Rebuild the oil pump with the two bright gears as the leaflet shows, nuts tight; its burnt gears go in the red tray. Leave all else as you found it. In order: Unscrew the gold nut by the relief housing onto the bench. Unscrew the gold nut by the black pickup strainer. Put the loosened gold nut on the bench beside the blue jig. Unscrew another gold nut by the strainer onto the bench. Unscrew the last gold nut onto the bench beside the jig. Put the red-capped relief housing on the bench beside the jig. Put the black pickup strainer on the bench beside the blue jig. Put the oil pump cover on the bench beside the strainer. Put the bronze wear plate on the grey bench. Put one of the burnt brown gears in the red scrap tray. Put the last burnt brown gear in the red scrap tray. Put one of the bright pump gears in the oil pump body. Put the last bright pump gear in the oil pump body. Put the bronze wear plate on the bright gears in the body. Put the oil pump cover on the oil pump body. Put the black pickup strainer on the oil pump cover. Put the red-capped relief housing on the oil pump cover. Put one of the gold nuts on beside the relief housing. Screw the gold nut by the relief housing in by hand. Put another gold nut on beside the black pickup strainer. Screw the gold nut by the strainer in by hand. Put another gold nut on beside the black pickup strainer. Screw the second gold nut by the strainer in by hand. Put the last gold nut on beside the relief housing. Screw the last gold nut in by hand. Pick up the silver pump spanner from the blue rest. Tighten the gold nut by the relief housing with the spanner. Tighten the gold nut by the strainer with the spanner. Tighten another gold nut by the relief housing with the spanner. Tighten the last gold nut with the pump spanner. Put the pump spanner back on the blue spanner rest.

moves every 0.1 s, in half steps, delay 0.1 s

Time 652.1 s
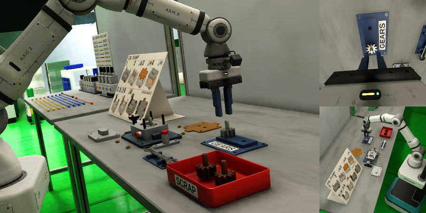C510 R540555505499600500410499456023e456463488

R500500500
hold
R500500500
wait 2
R501524502
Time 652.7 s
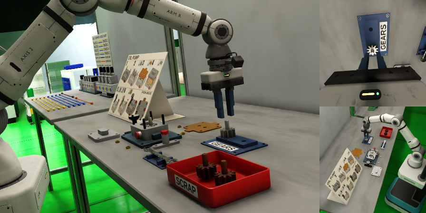C510 R540555505499600500410500456023e456464488

R501546504
R501542502
R500520500
hold
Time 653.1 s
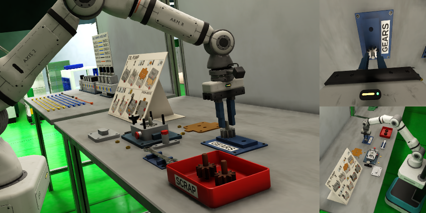C510 R540563505499600500410499456023e458466488

R500502500
hold
hold
hold
R498498501500500500477
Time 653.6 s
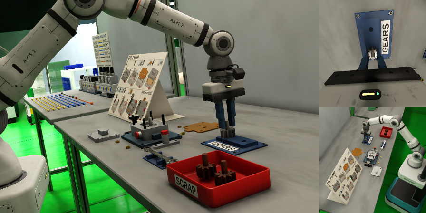C510 R540563505499600500410500456023e458466488

hold
hold
R500500500
hold
hold
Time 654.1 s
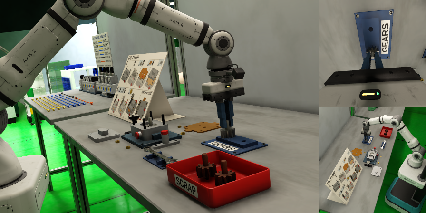C510 R540563505499600500410500456011e458466489

R500494500
R500482500
R495462504
R486438510499502498500
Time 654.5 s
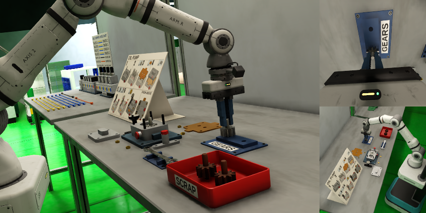C510 R540559505499600500410499456011e457465488

R468434524499506498500
R445446539499508498500
R426462551498510499500
R417472558498512499500
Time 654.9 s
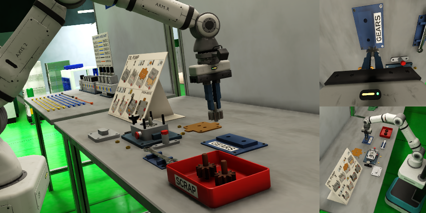C510 R529548513501600499408501461011e446455491

R412476562498514499500
R412478564498514499500
R412476564496512499500
R414476561496512499500
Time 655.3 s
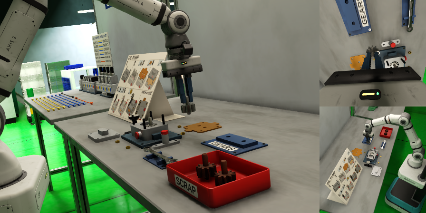C510 R510544526502600496404501470011e432446495

R414478561498514499500
R412478562498514499500
R418484560498512499500
R426494553498510499500
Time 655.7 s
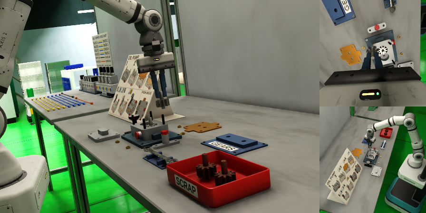C510 R492540539504600493402502480011e420441497

R438516544498510501500
R453538533498508501500
R471552521
R484550511
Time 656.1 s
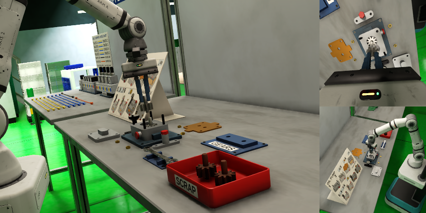C510 R481547546503600492401502485011e417441501

R495536504
R498516501
R500504500
hold
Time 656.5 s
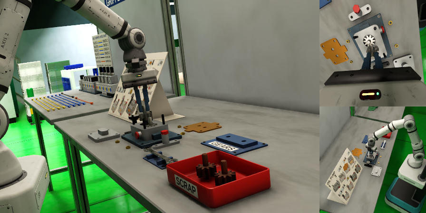C510 R480552546503600492401502485011e419442502

R500498500
hold
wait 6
R500502500
R499506498
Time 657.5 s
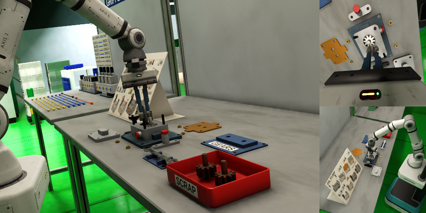C510 R480552546503600492401502485011e419443503

R498510499
R498512499
R498510501501500498500
hold
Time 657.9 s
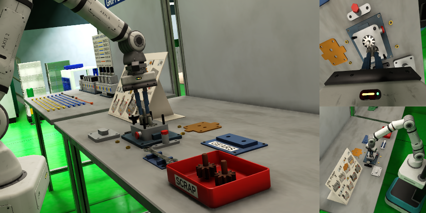C510 R480555546504600492401503485011e420443503

R499500502500500500500
R499500504
R499500502502500501500
R500500500505500503500
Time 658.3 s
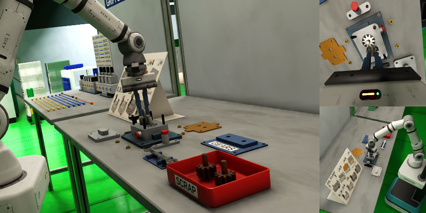C510 R480555547504600493401503485011e420443503

R499500498507500504500
R501500498507500504500
R501500498509500503500
R501500496507500504500
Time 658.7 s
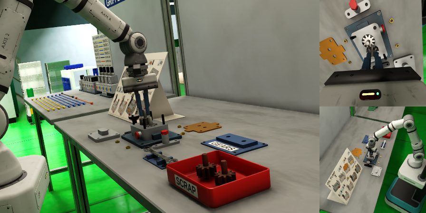C510 R480555546501600499401501485011e420443502

hold
R499500498
hold
R499500498502500499500
hold
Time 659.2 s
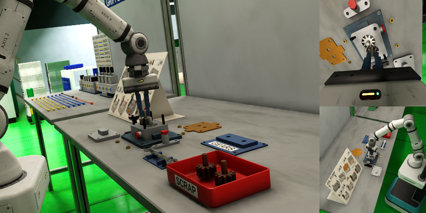C510 R480556546500600500401500485011e421443501

hold
R500504500498500501500
R500510500
R498516501
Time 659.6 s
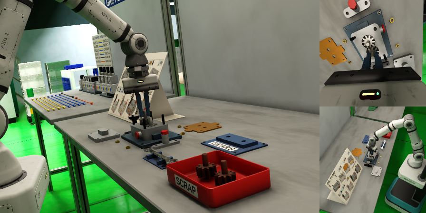C510 R480557546500600501401500485011e421443502

R498518499
R499514498
R499508498
hold
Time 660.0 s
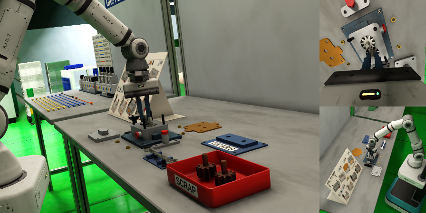C510 R480560546500600501401500485011e423444502

R499500498500500500510
R499500498500500500509
hold
hold
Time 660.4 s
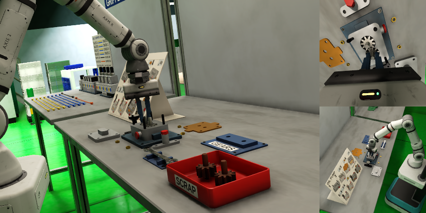C510 R480560546500600501401500485020e423444502

hold
hold
R500478500
R501452502500500500504
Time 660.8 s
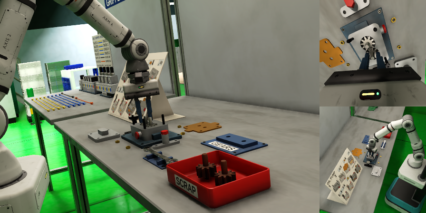C510 R480559546500600501401500485020e422443502

R507434502
R516434506498498501513
R531452512498494501500
R542478517500490500516
